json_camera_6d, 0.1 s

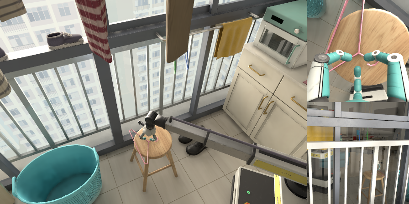R -40 263 1513, -12 66 75, 90 -24 35, 32, tips 0 -24 133, 21 12 132, -21 11 132. Camera 1768, 0 -70 -72
{"arm": {"position": [-0.040, 0.263, 1.513], "rotation": [-0.412, -0.715, 0.565, 0.904, -0.241, 0.353], "gripper": 0.032, "thumb": [0.000, -0.024, 0.133], "index": [0.021, 0.012, 0.132], "middle": [-0.021, 0.011, 0.132]}}

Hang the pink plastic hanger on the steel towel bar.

{"arm": {"position": [-0.039, 0.265, 1.514], "rotation": [-0.416, -0.662, 0.623, 0.909, -0.287, 0.302], "gripper": 0.032, "thumb": [0.000, -0.024, 0.133], "index": [0.022, 0.012, 0.133], "middle": [-0.021, 0.011, 0.132]}}
